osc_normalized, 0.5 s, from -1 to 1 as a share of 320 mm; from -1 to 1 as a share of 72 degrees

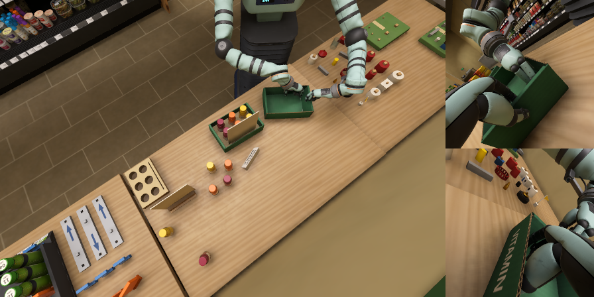R 491 107 17, 0 6 -100, 16 98 6, 41, tips 12 2 105, 12 75 106, 5 37 62. L 546 181 45, -2 -19 -98, 9 98 -19, 0, tips 14 -40 103, 12 -63 105, 5 -38 53. Base. Camera 1104 -210 956, -32 -6 -95, 0 100 -6

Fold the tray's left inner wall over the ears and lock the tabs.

[0.000, 0.001, -0.018, 0.000, 0.000, 0.000, 0.42, 0.001, 0.011, 0.000, 0.001, -0.015, 0.001, 0.000, 0.000, -0.005, -0.001, 0.000, 0.001, 0.000, 0.000, 0.000, 1.00, 0.000, 0.000, 0.000, 0.000, 0.000, 0.000, 0.000, 0.000, 0.000, 0.000, 0.000, 0.000]
